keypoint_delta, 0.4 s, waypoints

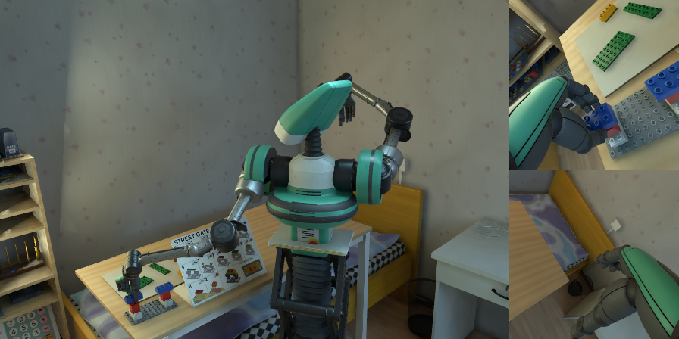R 400 329 1911, 0 100 0, 36 0 93, 96, tips 15 -12 123, 21 106 124, 4 106 125, -13 107 122, -28 104 102. L -503 879 1379, 2 100 1, 61 0 -80, 26, tips 15 -26 124, 24 -67 125, 6 -67 125, -10 -43 56, -22 -42 51. Base. Camera 971, -1 27 96, 100 4 0

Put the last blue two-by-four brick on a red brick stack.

R500500500 L502508500488500513506499489t502475492i498513496m499512495r499500500l501500501 B500500500
